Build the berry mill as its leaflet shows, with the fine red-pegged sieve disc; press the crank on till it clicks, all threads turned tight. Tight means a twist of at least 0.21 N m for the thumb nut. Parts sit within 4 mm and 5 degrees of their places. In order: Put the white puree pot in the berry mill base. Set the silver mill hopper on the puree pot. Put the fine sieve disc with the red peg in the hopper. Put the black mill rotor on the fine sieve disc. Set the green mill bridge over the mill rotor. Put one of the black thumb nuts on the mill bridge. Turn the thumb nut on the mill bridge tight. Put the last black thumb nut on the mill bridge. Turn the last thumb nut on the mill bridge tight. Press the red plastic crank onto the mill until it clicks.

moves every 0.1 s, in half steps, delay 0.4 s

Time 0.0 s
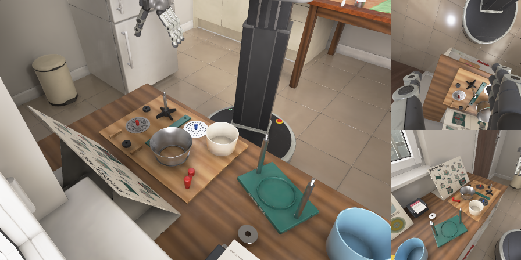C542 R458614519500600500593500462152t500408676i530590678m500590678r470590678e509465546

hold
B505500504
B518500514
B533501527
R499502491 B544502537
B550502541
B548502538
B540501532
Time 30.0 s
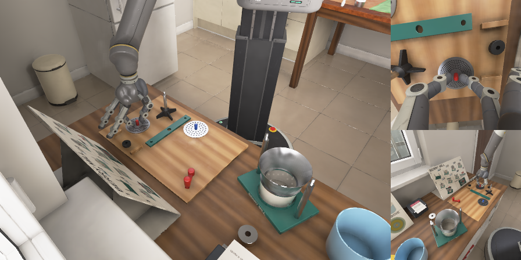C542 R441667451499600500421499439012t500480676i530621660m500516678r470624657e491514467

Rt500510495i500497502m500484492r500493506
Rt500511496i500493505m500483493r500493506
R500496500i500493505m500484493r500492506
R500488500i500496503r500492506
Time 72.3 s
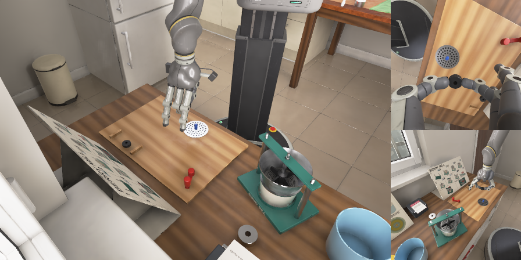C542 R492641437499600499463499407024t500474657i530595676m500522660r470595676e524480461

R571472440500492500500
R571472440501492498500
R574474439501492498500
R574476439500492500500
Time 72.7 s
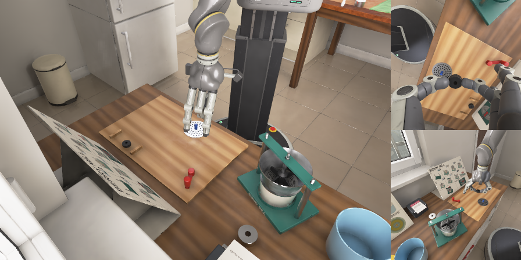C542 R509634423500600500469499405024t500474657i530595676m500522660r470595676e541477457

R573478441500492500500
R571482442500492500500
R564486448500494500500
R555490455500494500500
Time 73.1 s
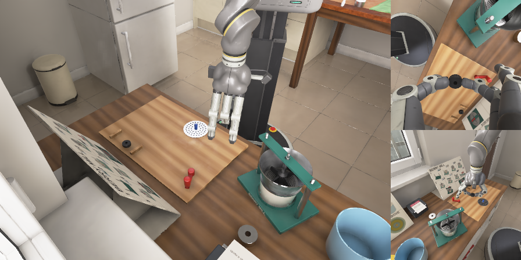C542 R525628410500600500475500403024t500474657i530595676m500522660r470595676e554475455

R544496466
R531502476498496499500
R518508483
R509508493
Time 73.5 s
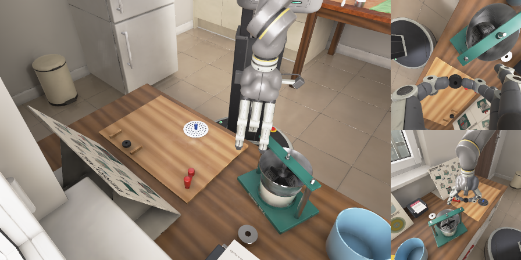C542 R542624397500600500481500402024t500474657i530595676m500522660r470595676e564477453

hold
R500500500
hold
hold
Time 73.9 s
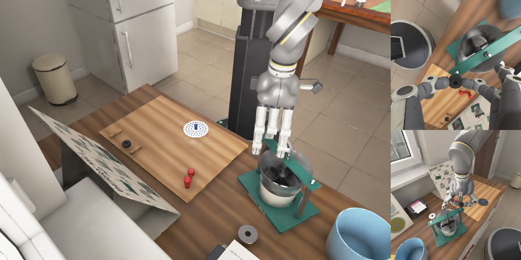C542 R547625393500600500482500402024t500474657i530595676m500522660r470595676e567479451

R500502500
R501506498
R499510497
R499510497
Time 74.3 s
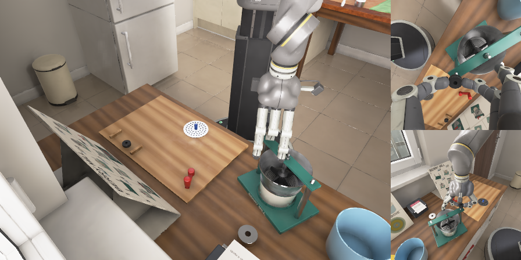C542 R547626393500600500482500402024t500474657i530595676m500522660r470595676e566479451

R501510498
R500510500
R500510500
R500510500
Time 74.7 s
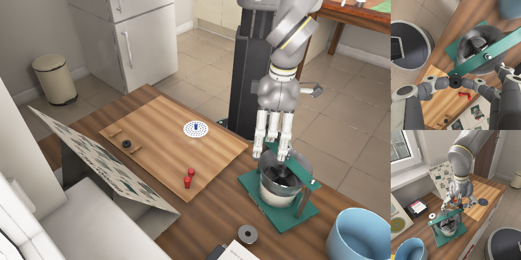C542 R547628392500600500482500402024t500474657i530595676m500522660r470595676e566480450

R500510500
R500510500
R499508502
hold
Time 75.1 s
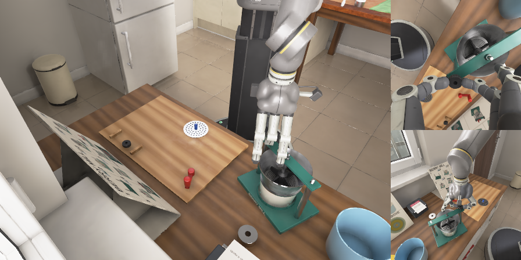C542 R547630392500600500482500402024t500474657i530595676m500522660r470595676e566482449

hold
R500502500500516500500
R500502500500536500500
R500502500500562500500
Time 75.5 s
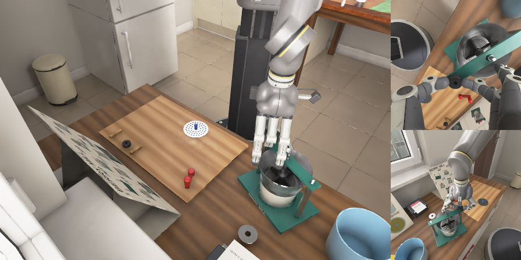C542 R547631392500600499482499402024t500474657i530595676m500521660r470595676e566483448

R500502500500586500500
R500502500500596500500
R500502500501598498500e552518493
R502502501501600498500
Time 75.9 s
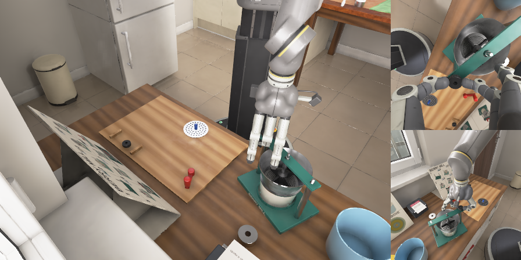C542 R547631392500600499449499414024t500474657i530595676m500521659r470595676e569483448

R503502499500600500500
R503502499500598500500
R503502499500598500500
R503502499500598500500
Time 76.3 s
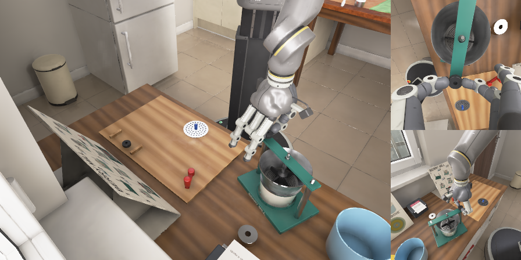C542 R546631392500600500404500473024t500474657i530595676m500522659r470595676e580487447

R503502499500598500500
R503502499500598500500
R503502499500600500500
R503502497500600500500
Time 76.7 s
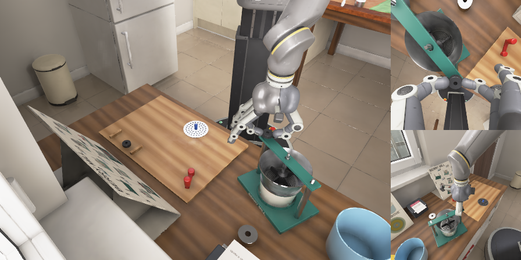C542 R546631392500600500407500537024t500474657i530595676m500522660r470595676e589492446

R503502497500598500500
R501500496500598500500
R501500496500598500500
R501502496500598500500
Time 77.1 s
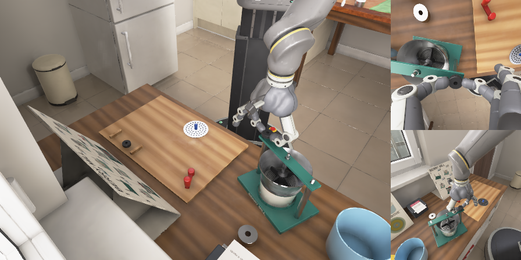C542 R546631393500600500459500591024t500475657i530595676m500522660r470595676e599498446

R501502496500592500500
R501500496500556500500t500505498m500487494r500499501
R501500496500520500500
hold
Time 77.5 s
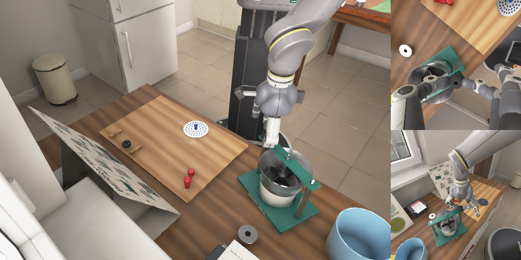C542 R546631393500600500532500595024t500475657i530595676m500522660r470595676e607506447

hold
R500500500
hold
hold
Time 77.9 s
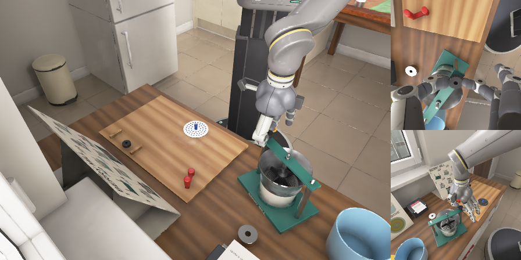C542 R547631393500600500555500583024t500475657i530595676m500522659r470595676e610509447

hold
R501500498500498500500m500490495
R500500496500492500500t500502499m500495498
R500500496500484500500t500499500m500500501
R501500496500472500500t500498500m500501500
R501502498500442500500t500496500m500502500
R498502499500414500500t500496500m500502499
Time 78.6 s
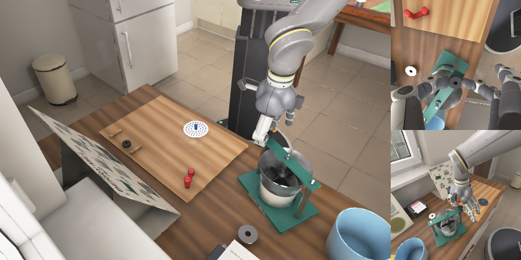C542 R547631393500600500553500585025t500474657i530595676m500522659r470594676e609509447

R498500499500404500500
R500498500500404500500t500499500m500501499
R500498500500404500500
R500500500500402500500
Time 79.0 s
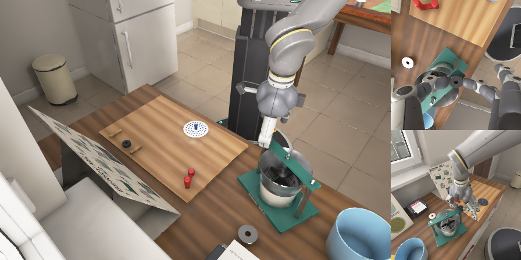C542 R547632392500600500522500598030t500472657i530595676m500525660r470594676e605504446

R500500500500402500500i500505497r500506497
R500500500500404500500i500512494r500513494
R500500500500404500500i500513493m500500501r500514493
R500500500500404500500i500514492m500501501r500516490
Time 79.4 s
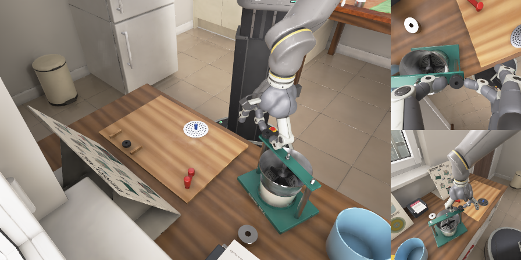C542 R547632392500600500441500581033t500470657i530595676m500527659r470594676e596496446

R500498500501404498500t500500501i500514491r500515489
R499498502501404498500i500513491
R500500500500402500500i500511492r500509492e462484502
R500500500500402500500i500507494r500506495
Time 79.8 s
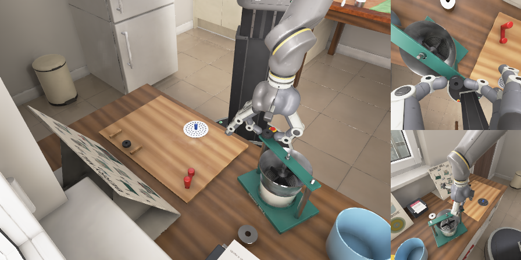C542 R547632392499600500402499518033t500470657i530608669m500527660r470609669e586490446

R502500501500404500500
R499500502500404500500i500501499
R499500502500404500500i500504496
R500500500500412500500
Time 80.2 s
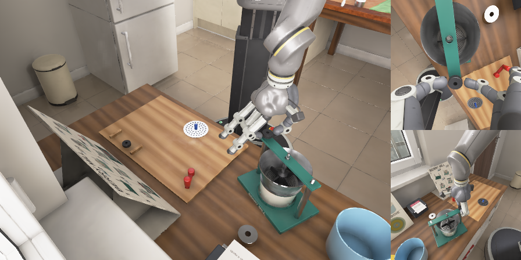C542 R547632392500600500412500453034t500470658i530622659m500527660r470621660e576485447

R500500500500446500500
Ri500503497
hold
hold
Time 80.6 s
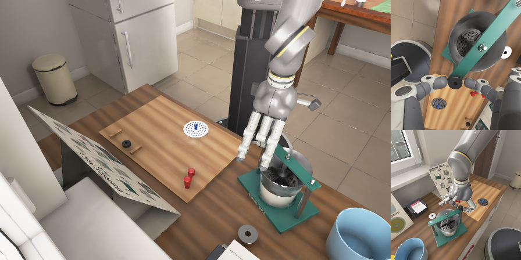C542 R547632392500600499468499405034t500470658i530622660m500527660r470624657e566483448

Rt500505500m500495500
R499500502500506500500
R499500502500508500500t500505500m500495500
R499500502500510500500t500499500m500499500
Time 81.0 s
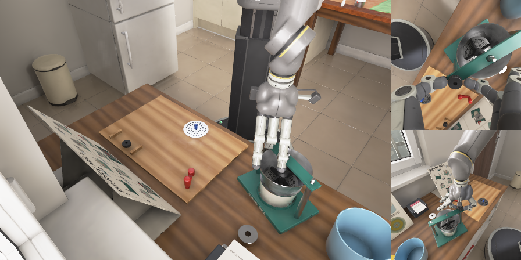C542 R547632392500600499483499402034t500470658i530621660m500527660r470624657e565483448

R500500500500520500500t500501499i500503498m500496498r500498501
R500500500500534500500t500504497i500499501m500491496r500494505
R500500500500560500500t500507496i500494504m500488494r500493506
R499500502500584500500t500506497i500492506m500489495r500492506
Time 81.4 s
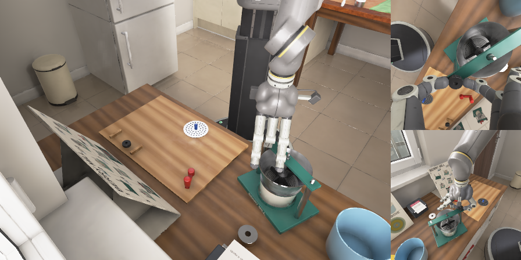C542 R547632392500600499477499403027t500473659i530621660m500524661r470624657e566483448

R499500502500594500500t500507497i500492506m500489495r500492506
R502500501500596500500i500492505r500492506
R502498501500596500500i500492505r500492505
R500498500500596500500i500492505r500492505
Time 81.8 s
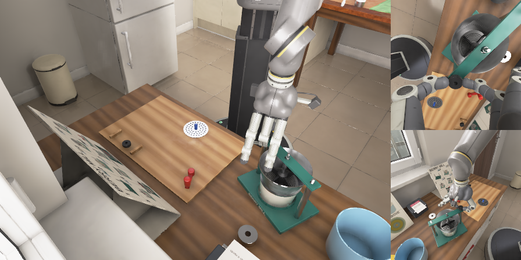C542 R546632392500600500437500422025t500474657i530616664m500522659r470617663e572484447

R500500500500596500500i500492505r500492505
R500498500500594500500i500492505r500492505e550524499
R502498501500594500500i500492504r500492504
R502500501500596500500
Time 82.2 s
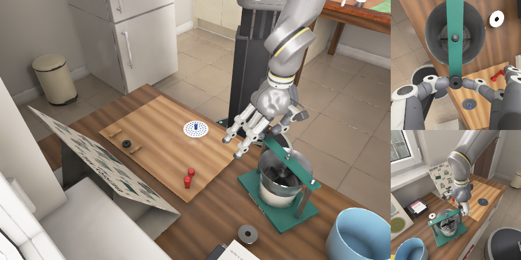C542 R546632392500600500401500486024t500474657i530607670m500522659r470607670e582488447

R500498500500596500500
R500498500499594502500i500497501r500496501
R501500498499594502500
R501498498500594500500
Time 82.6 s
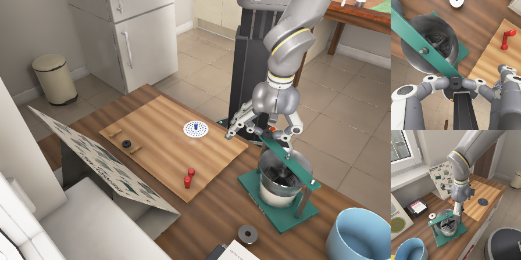C542 R546632393500600500418500557024t500475657i530598675m500522659r470598675e592493446

R500498500500596500500
R500500500500596500500
R501498498500594500500
R501498498500588500500
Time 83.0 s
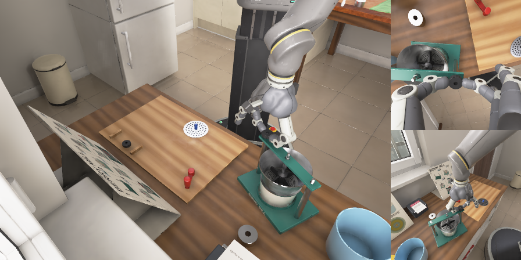C542 R546632393500600500469500595024t500475657i530595676m500522659r470594676e601500446

R500498500500554500500
R500498500500518500500
hold
hold
